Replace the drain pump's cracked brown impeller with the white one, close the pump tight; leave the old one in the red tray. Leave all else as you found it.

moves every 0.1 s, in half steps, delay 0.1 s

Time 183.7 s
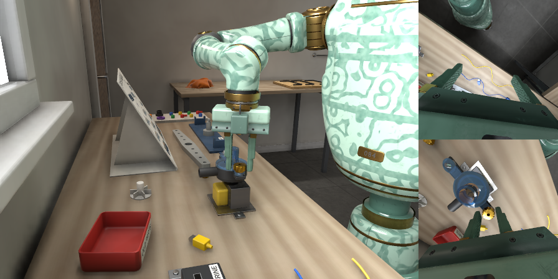C518 R515565409500600500592500460033e498504479 L595524349500600499559499419110e653489312

R502498501500622500500
R500498500500622500500e497482500
R500498500500622500500
R500500500500614500500
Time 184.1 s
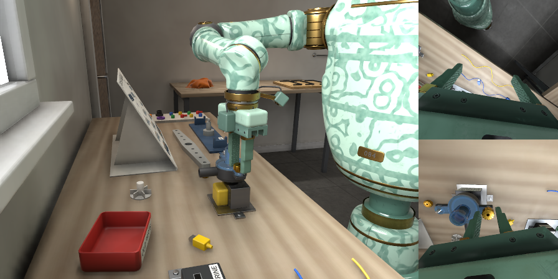C518 R515565409500600500527500404033e498499478 L595524349500600499559499419110e653489312

R502500501500572500500
R502500501500528500500
hold
R500498500
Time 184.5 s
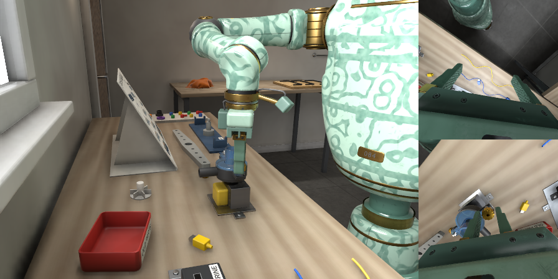C518 R515565409500600500483500401033e498497478 L595523349500600499559499419110e653489312

hold
hold
hold
R502498501
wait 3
R500498500498450499468
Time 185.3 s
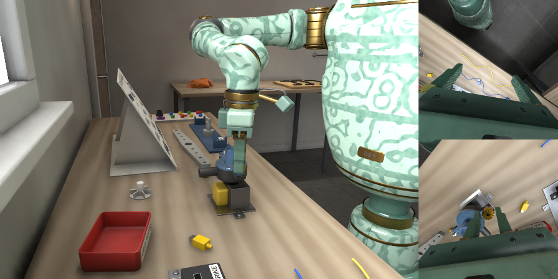C518 R516565409500600500484500401033e498497478 L595524349500600499559500419110e653489312

R500498500498400499500
R500500503500380500500
R500500500499378502500
R500500500499378502500
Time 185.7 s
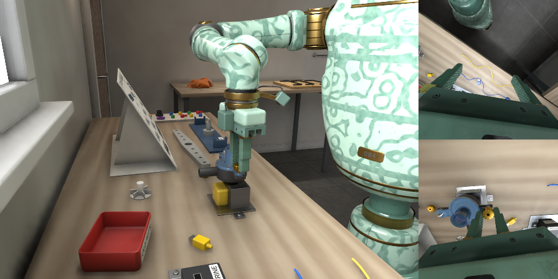C518 R515565409500600500559500419025e498501479 L595524349500600499559500419110e653489312

R500500500500378500500e503532505
R500500500500378500500
R500500500500378500500
R500500500500378500500
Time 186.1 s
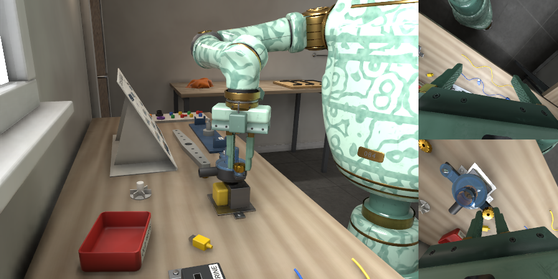C518 R516565409500600500600500494025e499507479 L595523349500600499559500419110e653489312

R500500500498376499500
R500500500498376499500
R500500500500378500500
R500500500500378500500e509532502
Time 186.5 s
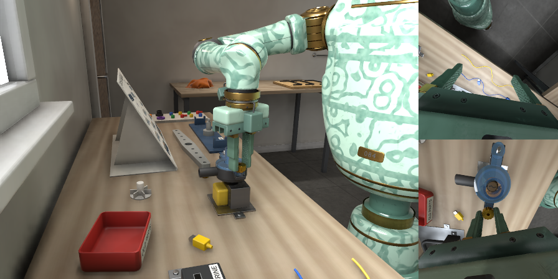C518 R516564409500600500567500575025e500512479 L595523349500600499559500419110e653489312

R500500500500378500500
R500500500498378499500
R500500500498378499500
R500500500497378500500
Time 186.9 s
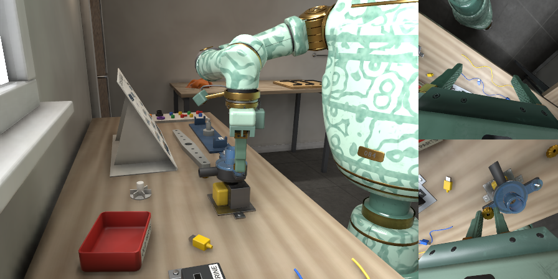C518 R516564409500600500484500599025e501518479 L595524349500600499559500419110e653489312

R500500500497378500500e511534499
R500500500497376500500
R500500500497376500500
R500500500497378500500
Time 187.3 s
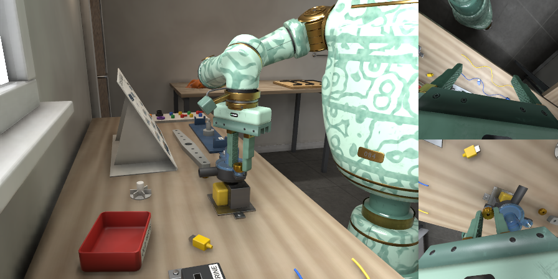C518 R516564409500600500413500549025e504523479 L595523349500600499559500419110e653489312

R500500500498378499500e518534497
R500502500498378499500
R500502500498394499510
R501502498498476499507
